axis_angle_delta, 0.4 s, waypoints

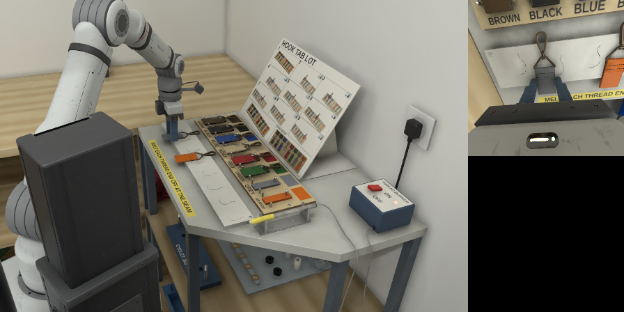R 337 -503 825, 0 1 -100, -93 37 0, 38. Base. Camera -694 226 1533, 61 -59 -53, -68 -73 3

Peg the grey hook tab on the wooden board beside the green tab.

position: -2.1 -0.2 3.8; gripper: 2.9
base: 0.0 0.0 0.0
